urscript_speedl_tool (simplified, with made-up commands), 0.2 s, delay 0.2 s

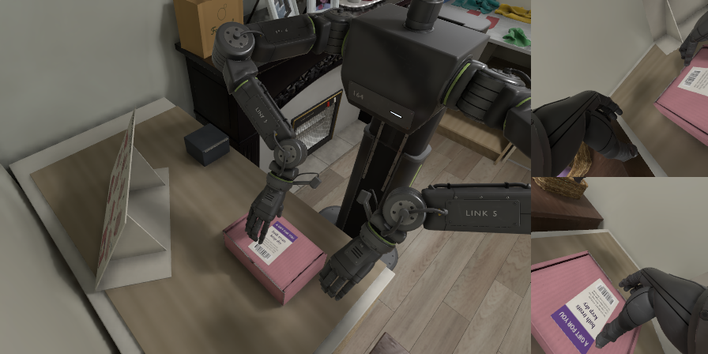R 22 682 460, -2 100 1, -55 0 -83, 81, tips 13 -7 104, 17 86 105, 4 86 105, -11 87 102, -23 86 87. L 160 613 297, 0 100 0, 85 0 53, 53, tips 13 -7 105, 18 -72 106, 3 -72 105, -11 -73 102, -23 -74 92. Base. Camera 824, 1 73 68, 100 -2 0

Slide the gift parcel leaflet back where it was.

right: speedl(in_tool([-0.075, -0.024, -0.106, 0.05, -0.09, -0.63]), a=5)
right: rq_move(0)
right: set_thumb([0.000, 0.000, 0.000])
right: set_index([0.000, 0.000, 0.000])
right: set_middle([0.000, 0.000, 0.000])
right: set_ring([0.000, 0.000, 0.000])
right: set_little([0.000, 0.000, 0.000])
left: speedl(in_tool([0.000, 0.000, 0.000, 0.00, 0.00, 0.00]), a=5)
left: rq_move(88)
left: set_thumb([0.000, 0.000, 0.000])
left: set_index([0.000, 0.000, 0.000])
left: set_middle([0.000, 0.000, 0.000])
left: set_ring([0.000, 0.000, 0.000])
left: set_little([0.000, 0.000, 0.000])
set_base([0.000, 0.000, 0.00])
